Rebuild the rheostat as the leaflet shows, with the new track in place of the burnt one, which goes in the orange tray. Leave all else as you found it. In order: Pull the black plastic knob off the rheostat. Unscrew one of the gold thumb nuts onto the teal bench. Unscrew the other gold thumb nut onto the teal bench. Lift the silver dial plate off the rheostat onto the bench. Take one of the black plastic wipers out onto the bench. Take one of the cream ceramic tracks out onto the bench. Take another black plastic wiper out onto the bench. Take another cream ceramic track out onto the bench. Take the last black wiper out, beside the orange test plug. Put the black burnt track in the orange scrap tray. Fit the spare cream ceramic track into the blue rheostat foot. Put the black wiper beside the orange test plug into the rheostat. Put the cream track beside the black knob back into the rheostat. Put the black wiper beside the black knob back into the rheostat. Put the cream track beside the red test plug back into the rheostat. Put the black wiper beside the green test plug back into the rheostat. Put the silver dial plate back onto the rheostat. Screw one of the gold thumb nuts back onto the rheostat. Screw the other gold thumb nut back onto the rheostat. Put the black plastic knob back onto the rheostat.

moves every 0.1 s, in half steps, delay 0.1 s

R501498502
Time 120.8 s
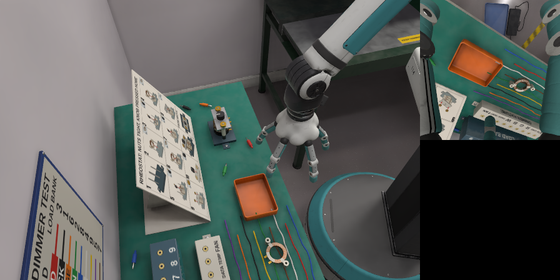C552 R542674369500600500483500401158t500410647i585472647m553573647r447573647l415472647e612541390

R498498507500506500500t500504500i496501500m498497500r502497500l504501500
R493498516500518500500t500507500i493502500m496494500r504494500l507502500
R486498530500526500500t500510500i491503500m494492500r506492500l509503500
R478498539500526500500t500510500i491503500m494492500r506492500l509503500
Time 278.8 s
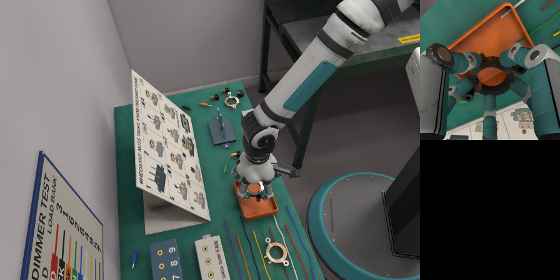C552 R519704362500600500402500479049t500470646i530490646m520527646r480527646l472490646e585565381

R502544499
R503538500
R504530502
R503522503
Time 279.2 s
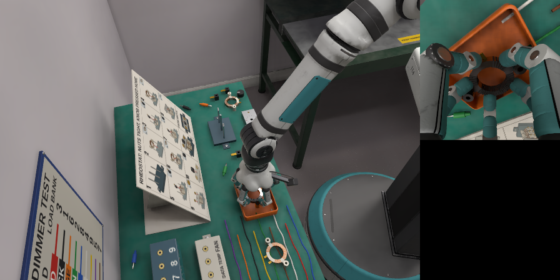C552 R519713361500600500402500479049t500470646i530490646m520527646r480527646l472490646e581571380

R501510502
hold
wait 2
Rt500505498i492502497m494493497r505494498l509503497
Rt500501500i499500500m500499500r500499500l501500500
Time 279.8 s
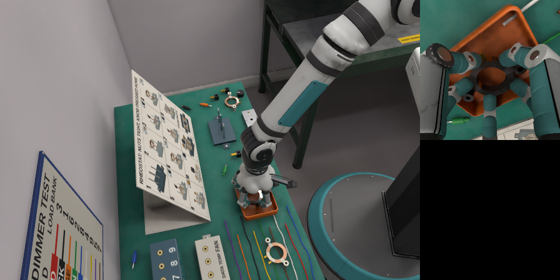C552 R519716361500600500402500479049t500470646i530490646m520527646r480527646l472490646e580573380

Rt500499500i501500500m500501500r500501500l499500500
Rm500501500r500501500
Rt500499500i501500500m500501500
Rt500499500r500501500l499500500
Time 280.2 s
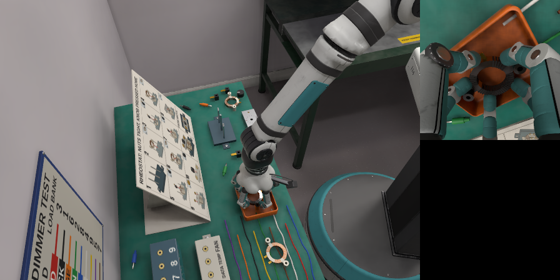C552 R519716361500600500402500479052t500469646i531489647m521529647r479528647l470490647e580573380

Rt500496499i503499499m502502499r498502499l497499499
Ri503499499m502502499r498503499l497498499
Rt500498500i503499500r499502500l498499500
Rt500498500m500501500r500501500l497499500
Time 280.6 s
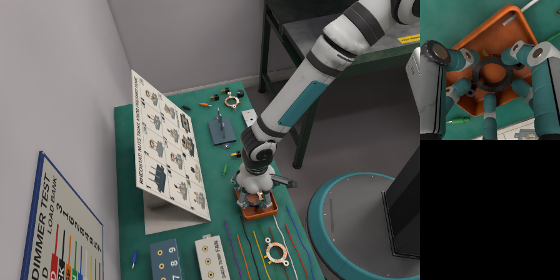C552 R519715361500600500402500479058t500465645i534489646m523531646r478531646l467489646e580573380

R501488502t500499501r501499501
R501470502r501498500
R505448493500492500500m499499500
R509430480500480500500t500499500r500499500
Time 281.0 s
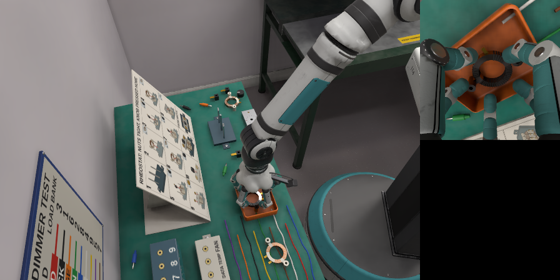C552 R518713361500600500402500479059t500464646i535488646m523532646r478530647l465488646e581571380

R514432457500472500500
R523452433500468500500
R526474414500468500500
R526488409500468500500
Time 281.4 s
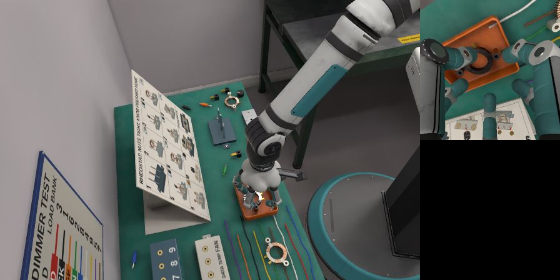C552 R521700352499600500408499461058t500463646i535488646m522531646r478530647l465488646e588564377

R526498409500466500500
R528504410499466498500
R526516417499468498500
R521528431500468500500
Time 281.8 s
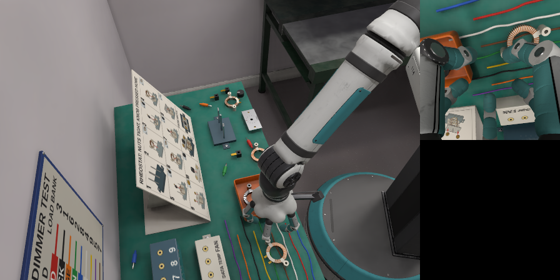C552 R527699332500600500421500439058t500463646i535488646m522530646r478530647l465488646e591566367

R516536453498466501500
R509536477497466500500
R504526492497452500500
R503510497500428500500
